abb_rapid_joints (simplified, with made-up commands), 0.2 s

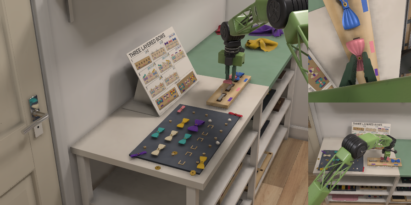R joints 20 52 69 0 59 45, 992 -337 62, 0 0 -100, -90 -43 0, 17. Torso joints 533. Base. Camera -325 1056 910, 72 -52 -45, -60 -80 -3
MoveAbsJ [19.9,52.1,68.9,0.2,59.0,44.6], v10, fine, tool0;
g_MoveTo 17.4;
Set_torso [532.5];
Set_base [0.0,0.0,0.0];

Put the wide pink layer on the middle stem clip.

MoveAbsJ [19.9,52.5,69.2,0.2,58.3,44.6], v10, fine, tool0;
g_MoveTo 0.2;
Set_base [0.0,-0.1,0.0];
